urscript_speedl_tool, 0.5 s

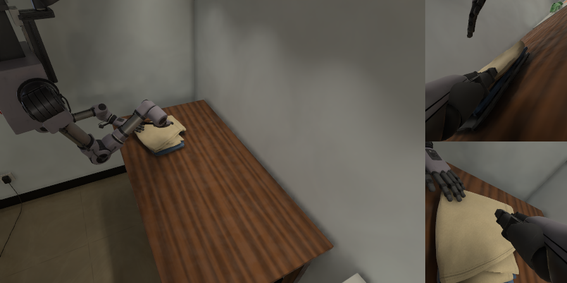R -250 861 1067, 0 100 -4, -3 4 100, 30, tips 55 104 74, 30 143 96, 5 154 102, -20 144 98, -44 122 85. L -490 1021 1257, 41 91 -9, -89 42 18, 29, tips 55 -104 75, 30 -143 97, 5 -153 101, -20 -145 97, -44 -122 85. Base. Camera 1015, 3 64 77, 100 -4 0

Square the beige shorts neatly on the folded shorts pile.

speedl(in_tool([0.000, 0.000, 0.000, 0.00, 0.00, 0.00]), a=5) # right
rq_move(178) # right
set_thumb([0.000, 0.000, 0.000]) # right
set_index([0.000, 0.000, 0.000]) # right
set_middle([0.000, 0.000, 0.000]) # right
set_ring([0.000, 0.000, 0.000]) # right
set_little([0.000, 0.000, 0.000]) # right
speedl(in_tool([0.010, 0.009, -0.003, 0.00, 0.00, 0.00]), a=5) # left
rq_move(178) # left
set_thumb([0.000, 0.000, 0.000]) # left
set_index([0.000, 0.000, 0.000]) # left
set_middle([0.000, 0.000, 0.000]) # left
set_ring([0.000, 0.000, 0.000]) # left
set_little([0.000, 0.000, 0.000]) # left
set_base([0.000, 0.000, 0.000])
